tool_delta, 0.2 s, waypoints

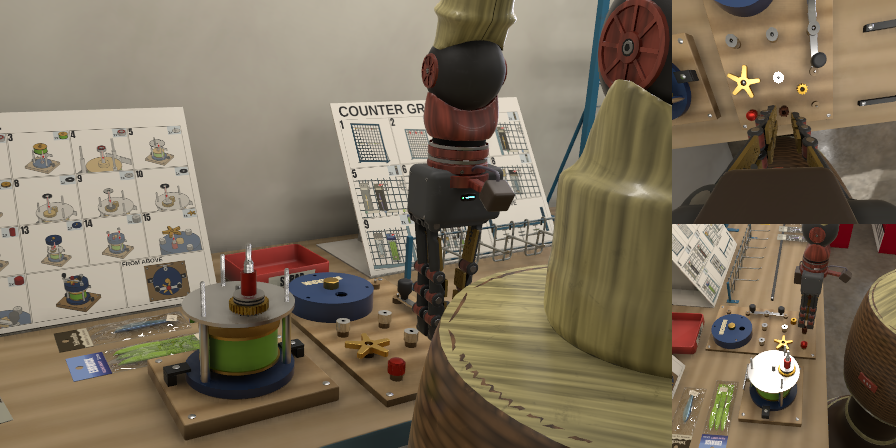R 132 315 712, 0 100 1, 92 0 38, 23. Camera 385, 1 28 96, 100 -2 0

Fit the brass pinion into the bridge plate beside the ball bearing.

R524520487500500528504
